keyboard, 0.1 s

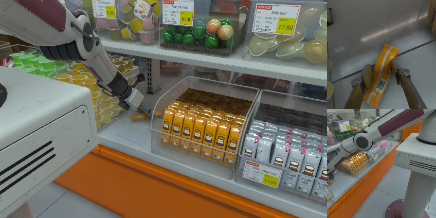R -74 530 947, 41 77 49, 76 0 -65, 45. Camera 554, 0 48 88, 100 0 0

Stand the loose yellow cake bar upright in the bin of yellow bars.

> a4 s4 x1
